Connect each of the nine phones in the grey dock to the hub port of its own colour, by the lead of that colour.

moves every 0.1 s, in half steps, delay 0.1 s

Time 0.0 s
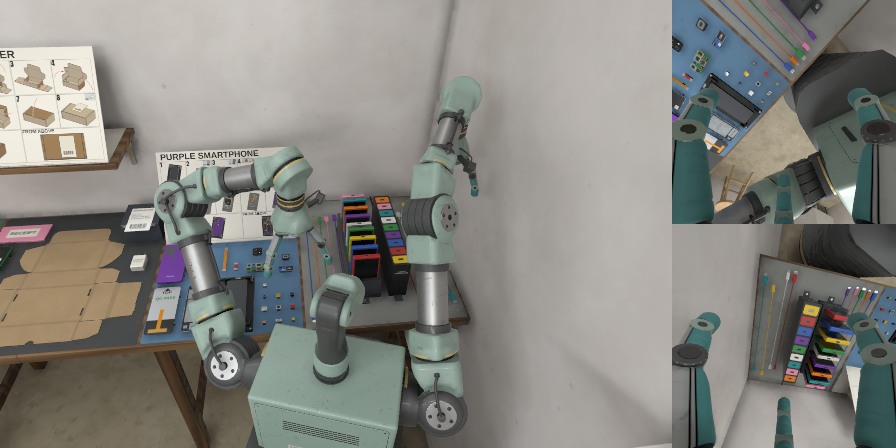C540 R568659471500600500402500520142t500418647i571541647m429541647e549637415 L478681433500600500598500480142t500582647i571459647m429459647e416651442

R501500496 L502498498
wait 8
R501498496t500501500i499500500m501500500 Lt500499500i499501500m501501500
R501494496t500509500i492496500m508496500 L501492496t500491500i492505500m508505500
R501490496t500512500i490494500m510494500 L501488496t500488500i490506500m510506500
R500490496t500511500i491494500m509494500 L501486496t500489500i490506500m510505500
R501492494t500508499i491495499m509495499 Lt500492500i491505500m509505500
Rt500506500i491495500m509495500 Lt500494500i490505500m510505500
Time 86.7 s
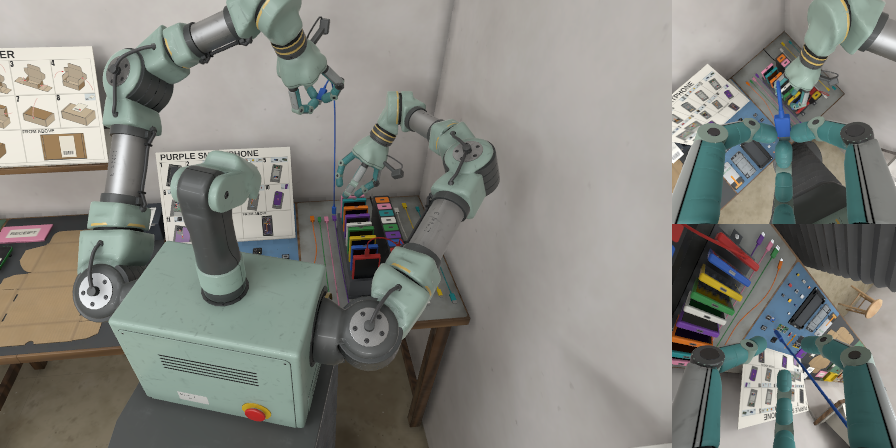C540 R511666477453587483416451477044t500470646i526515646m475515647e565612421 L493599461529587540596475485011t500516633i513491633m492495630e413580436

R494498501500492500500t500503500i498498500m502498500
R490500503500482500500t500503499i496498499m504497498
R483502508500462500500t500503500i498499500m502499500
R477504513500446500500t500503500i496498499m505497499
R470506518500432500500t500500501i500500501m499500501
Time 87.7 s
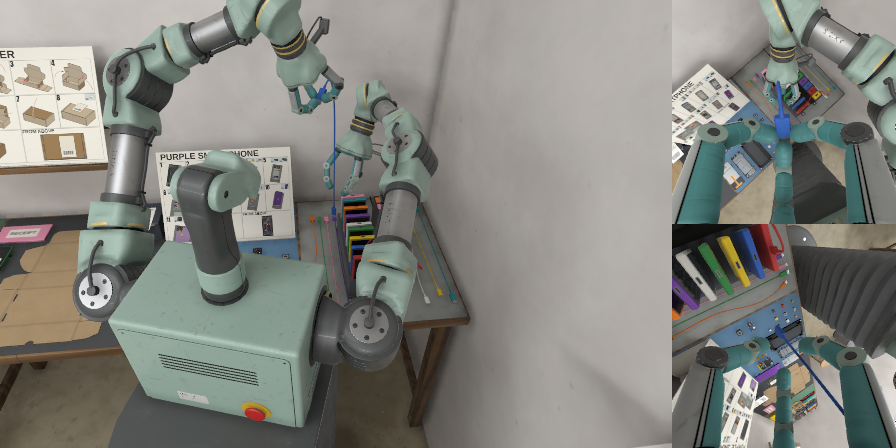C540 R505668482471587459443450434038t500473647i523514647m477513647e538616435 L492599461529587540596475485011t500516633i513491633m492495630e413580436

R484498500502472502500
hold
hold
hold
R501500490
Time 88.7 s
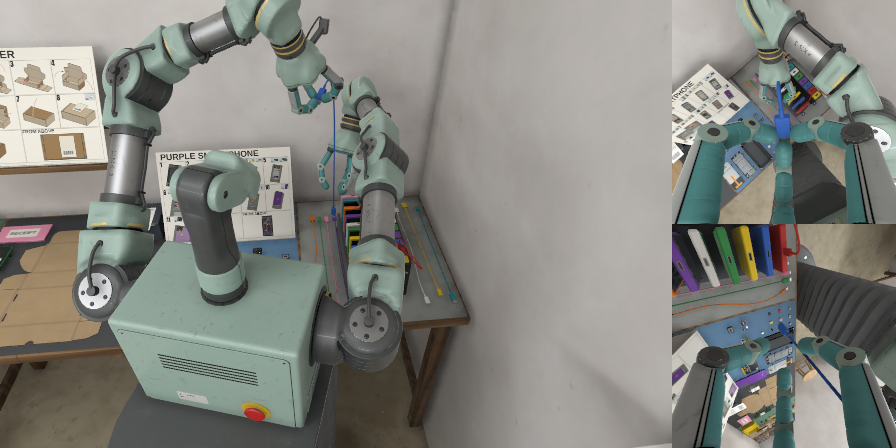C540 R503669483478587456455450426035t500475647i522513647m478513647e524620438 L492599461529587540596475485011t500516633i513491633m492495630e413580436

R490548455t500505500i495497500m504497500
R488548455500498502500t500504500m504497500
R489538461t500503499i496498498m503498499
R491524473t500506497i492495496m507496497
Rt500501500i499500500m501500500
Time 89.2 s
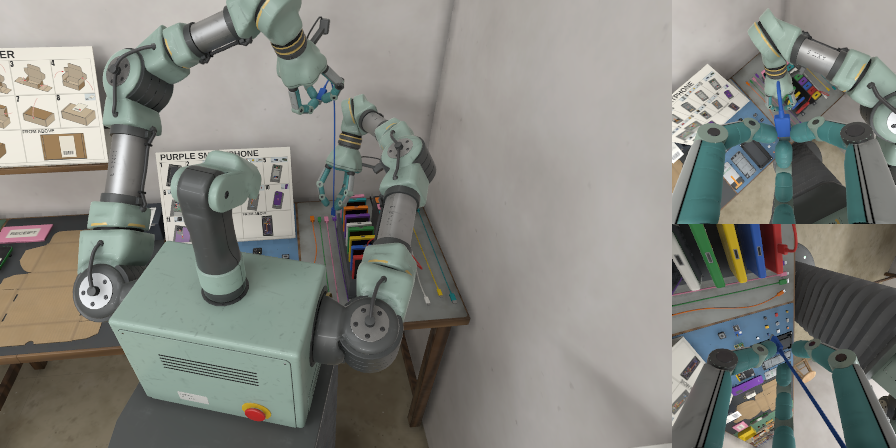C540 R502677476478587455456450425020t500482646i515509646m483509646e538619436 L493599461529587540596475485011t500516633i513491633m492495630e413580436

Rt500499501m500500501
Rt500501502i500500502m501500502
Rt500504501i497498501m503498501
Rt500505500m504498500
Rt500506500i495497500m505497500
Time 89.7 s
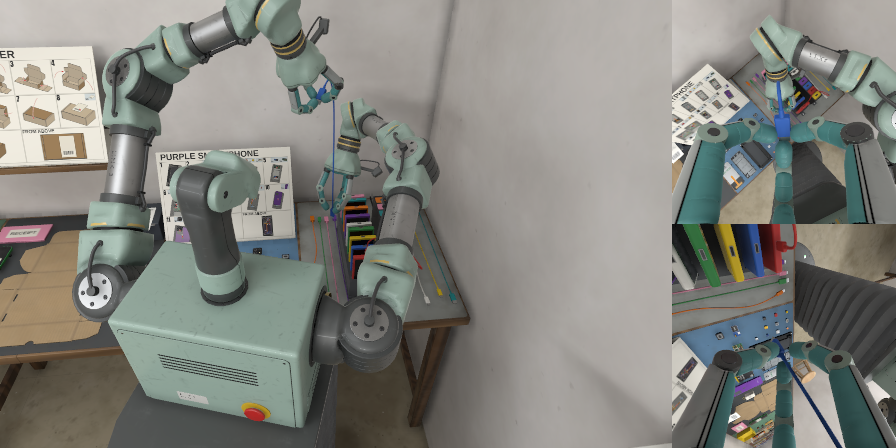C540 R501678475477587455456450425013t500486647i512507647m487508647e540620435 L492599461529587540596475485011t500516633i513491633m492495630e413580436

Rt500506500i495497500m505497500
Rt500506500i495497500m505497500
Rt500506499i495497499m505497499
Rt500501499i494496499m506497499
Ri493496499m506496499
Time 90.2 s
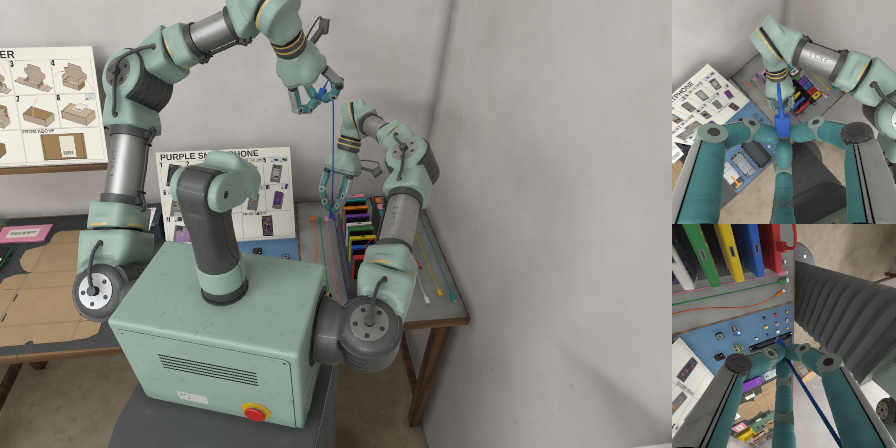C540 R501678475477586455456450425002t500493647i508505648m491505648e540620435 L492599461529587540596475485011t500516633i513491633m492495630e413580436

Rm507496499
Ri493497498m508496498
Rt500506497i492496495m508497495
Rt500510496i487494492m512495492
Rt500512494i483492489m516493489
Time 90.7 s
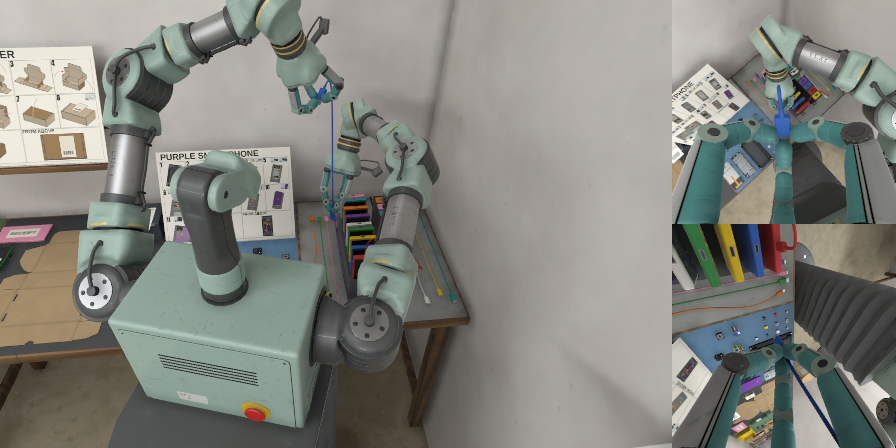C540 R501678475477586455456450425000t500491647i507502649m493502649e540620435 L492599461529587540596475485011t500516633i513491633m492495630e413580436

Rt500509496i486494492m514494492
hold
Rt500507497i488494493m512495494
hold
hold
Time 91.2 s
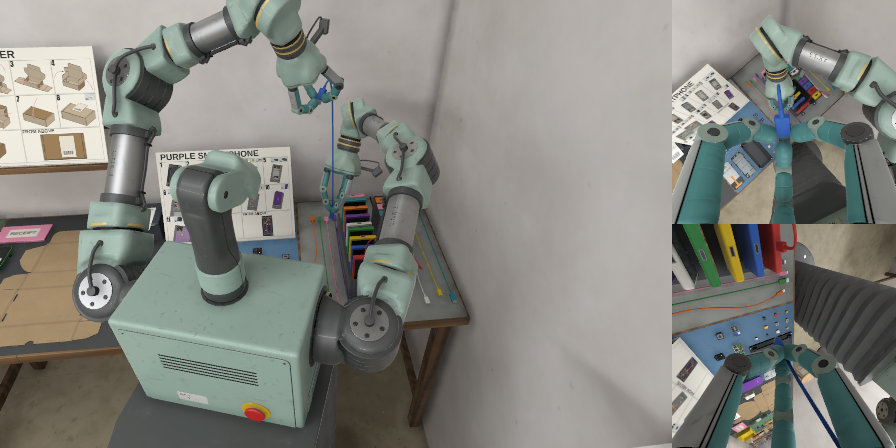C540 R501678475477586455456450425000t500493647i506502648m493503648e540620435 L492599461529587540596475485011t500516633i513491633m492495630e413580436

hold
hold
R501498494
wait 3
R500498496
hold
hold
R505500495502494498500 L495514493504506498500
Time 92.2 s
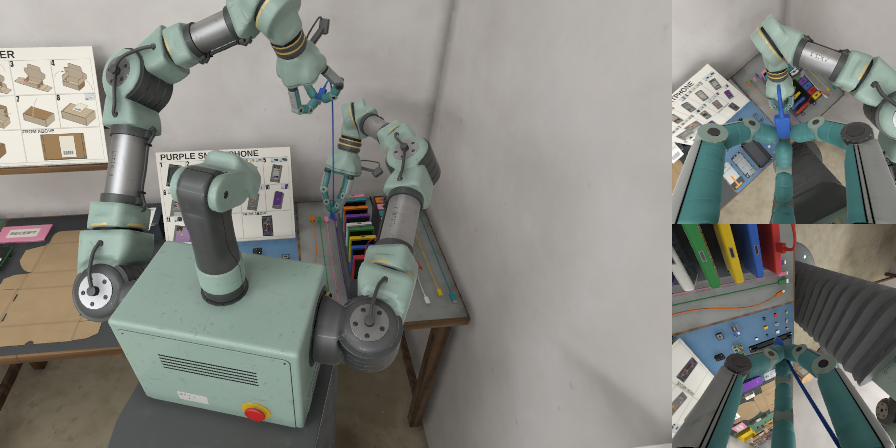C540 R501678475477586455456450425000t500493647i506502648m493503648e541620435 L492599461529587540596475485011t500516633i513491633m492495630e413580436

R513502492506484497500 L491536489507512493500
R527506489509466495500 L481576480513522488500
R541508487513448492500 L472612473516532482500
R551510486517434490500 L465640466519540477500e409642590
R556514483519428488500 L463654462521546475500t500495497i496508495m501501499
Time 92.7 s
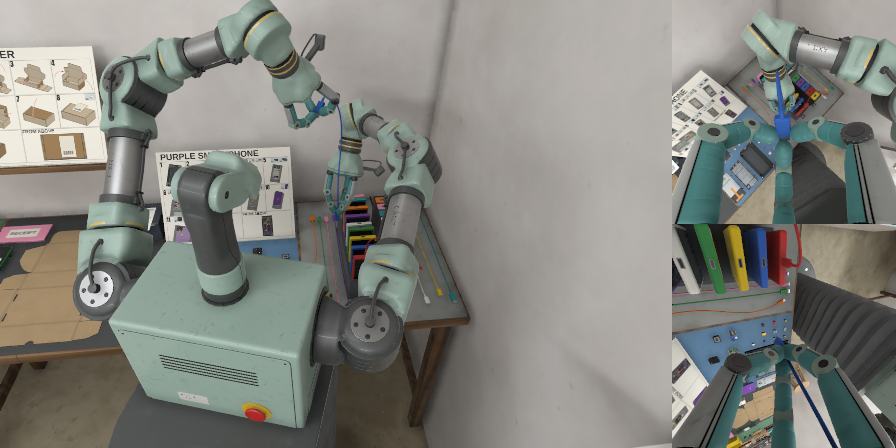C540 R505679474485589456466454418000t500493647i506502648m493503648e541618435 L491608459537583542593472475011t500516633i513491633m492495630e406587443

R560518482519428490500 L465648462521544475500i495508495
R562526480517434490500 L471630463520540479500t500494497i494509494m502502498
R560544482513448492500 L480594470512528484500t500493496i493510493m503502498
R556560483507466495500 L489558479507518491500t500495497i496508496m499500500
R543566487504482498500t500507496 Li497507496m498499501
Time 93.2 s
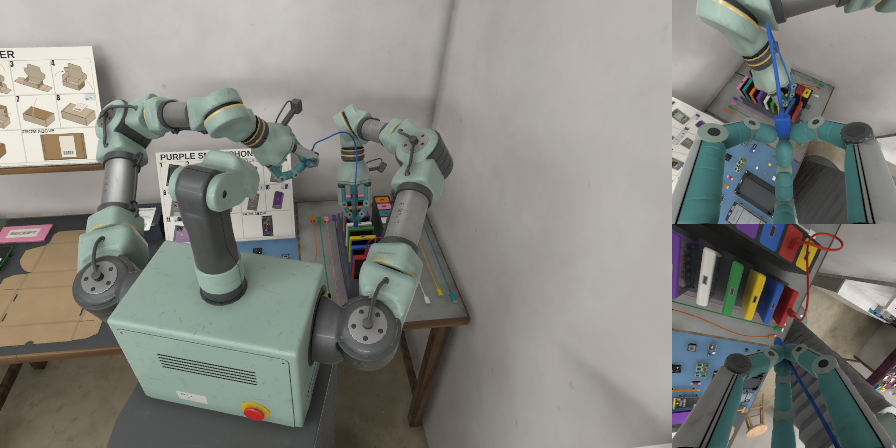C540 R517684472510593466504465406000t500493647i506503649m493503648e546614431 L485634453559570539577464447010t500516633i513491633m493496629e390614455

R529560490 L501510494
R515542494 L501502496
Lt500496498
hold
hold
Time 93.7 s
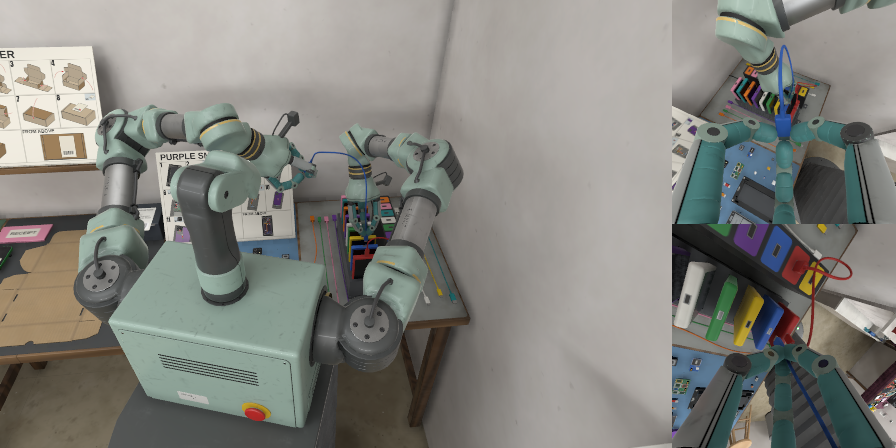C540 R523695471513594468511466406000t500493647i506502648m493502648e551619431 L485638452562569538574463444011t500516633i513491633m492496630e388619456

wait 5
R500498498 L502496498
hold
hold
L502498498
hold
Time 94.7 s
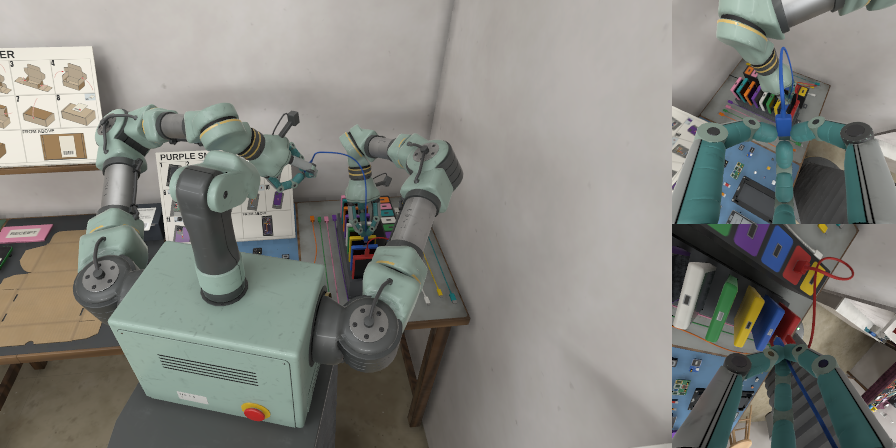C540 R523695471513594468511467406000t500493647i506502648m493502648e551619431 L485638452562569538574463444011t500516633i513491633m492496630e388618456

hold
R500506502500502502500
R502514504500502504500
R502520504501504506500
R500520500
R500518498
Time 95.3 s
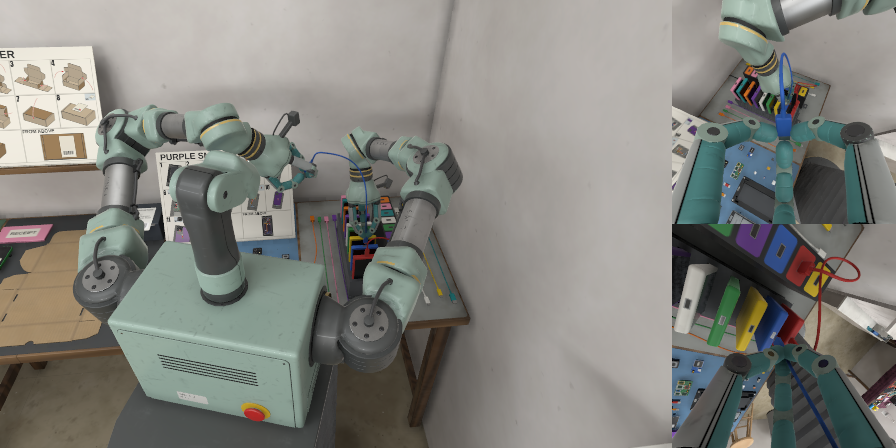C540 R523697472511594468510467406000t500493647i506502648m493502648e551621432 L485638452562569538574463444011t500516633i513491633m492496630e389618456

R498518496
R500516496
R500514496t500508496i487493492m512494493
R500512496i486493491m513493492
Rt500509495i485492490m514493491
